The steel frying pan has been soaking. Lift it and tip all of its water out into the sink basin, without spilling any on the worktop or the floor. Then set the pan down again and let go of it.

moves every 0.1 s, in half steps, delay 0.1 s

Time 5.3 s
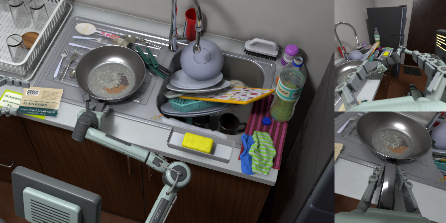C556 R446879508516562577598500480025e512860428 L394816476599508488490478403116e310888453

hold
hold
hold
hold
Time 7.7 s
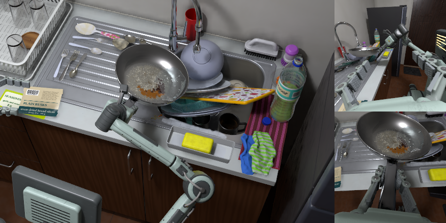C556 R474846488521570568585521451020e527842410 L394816476599508488490478403116e310888453

hold
R501492498
hold
hold
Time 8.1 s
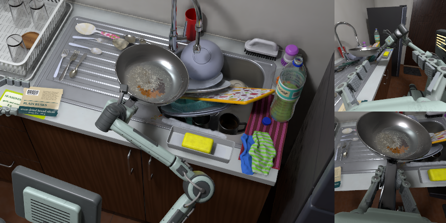C556 R474846488521570568585521452020e527842409 L394816476599508488490478403116e310888453

R501490498508500498500
R503484499508500503500
R508474503509498508500
R513468509509496511500
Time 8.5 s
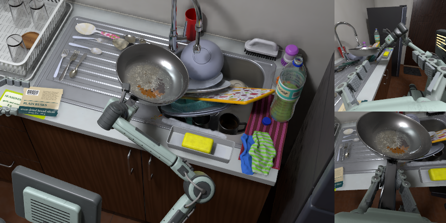C556 R475844489516572568584526452020e528842409 L394816476599508488490478403116e310888453

R516466508510498514500
R517468507510500514500
R515470503507500514500
R516470501507502514500
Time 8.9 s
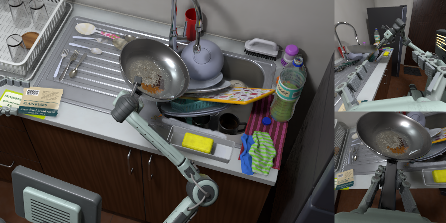C556 R479838490504574568580538454020e531844407 L394816476599508488490478403116e310888453

R514470500508502513500
R517470499508500513500
R519470500507500514500
R521472502507502514500
